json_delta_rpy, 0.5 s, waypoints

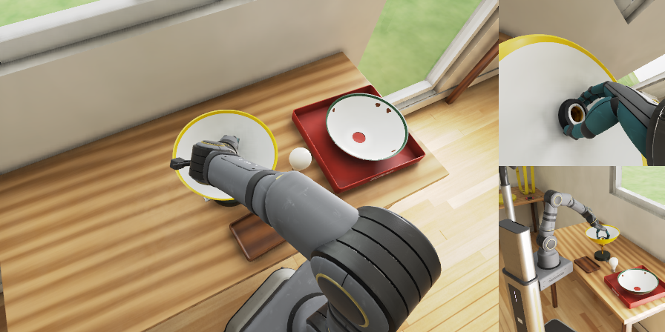R 457 -113 152, 1 2 -100, 46 -89 -1, 47, tips 14 10 105, 20 69 105, 6 71 106. Base. Camera 180 107 797, 32 -34 -88, -71 -70 1

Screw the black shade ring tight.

{"arm": {"position": {"x": 0.0, "y": -0.3, "z": -0.6}, "rotation": {"roll": -0.7, "pitch": 0.1, "yaw": -72.4}, "grip": 0.40, "thumb": {"thumb_x": 1.2, "thumb_y": 20.2, "thumb_z": -3.1}, "index": {"index_x": -1.1, "index_y": -10.0, "index_z": -1.0}, "middle": {"middle_x": -0.3, "middle_y": -14.4, "middle_z": -3.0}}}
